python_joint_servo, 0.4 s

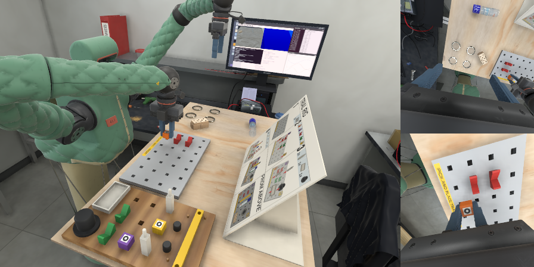R joints -27 131 50 129 127 -79 -25, 531 -212 1147, 0 -1 -100, 100 -6 0, 25. L joints 151 31 -116 94 -40 98 -126, 633 110 1401, 0 0 -100, 0 -100 0, 110. Torso joints 554. Base. Camera 817 -861 1581, -20 83 -52, 96 27 6
right.servo_j([-0.464, 2.292, 0.876, 2.243, 2.223, -1.386, -0.437])
right.gripper.move(0.025)
left.servo_j([2.633, 0.549, -2.020, 1.644, -0.703, 1.715, -2.192])
left.gripper.move(0.110)
torso.move(0.554)
base.move(0.000, 0.000, 0.000)

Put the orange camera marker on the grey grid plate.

right.servo_j([-0.534, 2.419, 0.978, 2.260, 2.261, -1.299, -0.308])
right.gripper.move(0.014)
left.servo_j([2.633, 0.548, -2.019, 1.641, -0.702, 1.715, -2.192])
torso.move(0.553)
